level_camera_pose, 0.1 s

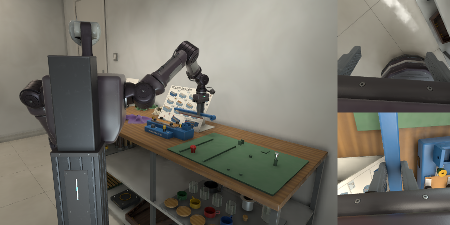R 206 330 1379, 0 100 -1, -71 -1 -71, 24. L -545 589 1418, 0 100 0, 100 0 6, 110. Base. Camera 1237, 0 23 97, 100 -2 0
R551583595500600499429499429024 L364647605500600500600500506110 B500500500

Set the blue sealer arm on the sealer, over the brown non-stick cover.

R545581601500600500430500429000
